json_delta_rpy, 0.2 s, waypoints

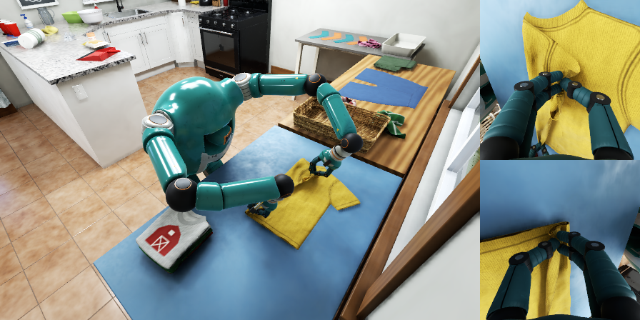R 444 -106 815, -45 -1 -89, -89 1 45, 0, tips 0 -9 145, 12 3 147, -12 2 145. L 521 212 836, -45 1 -89, 89 0 -45, 0, tips 0 8 145, 12 -4 147, -12 -4 147. Base. Camera 799 -546 1574, -52 54 -66, 74 68 -3

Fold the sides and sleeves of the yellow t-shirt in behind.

{"right": {"position": {"x": -2.8, "y": 0.1, "z": 4.0}, "rotation": {"roll": 0.2, "pitch": -1.6, "yaw": 0.0}, "thumb": {"thumb_x": 0.0, "thumb_y": 24.5, "thumb_z": -14.4}, "index": {"index_x": 0.0, "index_y": -19.8, "index_z": -11.6}, "middle": {"middle_x": 0.0, "middle_y": -16.7, "middle_z": -8.9}}, "left": {"position": {"x": -14.1, "y": 0.6, "z": 20.0}, "rotation": {"roll": 0.1, "pitch": 0.7, "yaw": 0.0}, "thumb": {"thumb_x": 0.0, "thumb_y": -24.5, "thumb_z": -14.5}, "index": {"index_x": 0.0, "index_y": 18.9, "index_z": -10.5}, "middle": {"middle_x": 0.0, "middle_y": 20.8, "middle_z": -11.6}}, "base": {"forward": 0.3, "left": 0.0, "turn_left": 0.0}}
